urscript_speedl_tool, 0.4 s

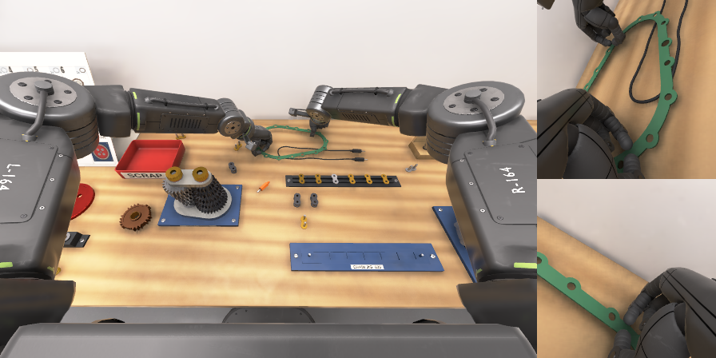R 160 471 562, 0 100 0, 32 0 95, 2, tips 15 28 89, 16 48 90, 5 37 57, -8 34 51, -18 33 46. L -21 471 467, 0 100 0, -73 0 -69, 2, tips 14 -26 90, 16 -44 92, 5 -37 59, -8 -34 52, -18 -33 47. Base. Head 0 53. Camera 1351, 0 80 60, 100 0 0

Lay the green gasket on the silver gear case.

speedl(in_tool([0.000, -0.003, -0.026, 0.01, 0.00, -0.02]), a=5) # right
rq_move(255) # right
set_thumb([0.000, 0.007, -0.002]) # right
set_index([0.000, -0.002, 0.000]) # right
set_middle([0.000, 0.000, 0.000]) # right
set_ring([0.000, 0.000, 0.000]) # right
set_little([-0.002, 0.001, 0.003]) # right
speedl(in_tool([0.000, 0.000, -0.024, -0.02, -0.01, 0.00]), a=5) # left
rq_move(255) # left
set_thumb([0.000, 0.000, 0.000]) # left
set_index([0.000, 0.000, 0.000]) # left
set_middle([0.000, 0.000, 0.000]) # left
set_ring([0.000, 0.000, 0.000]) # left
set_little([0.000, 0.000, 0.000]) # left
set_base([0.000, 0.000, 0.000])
set_head([0.00, 0.00])
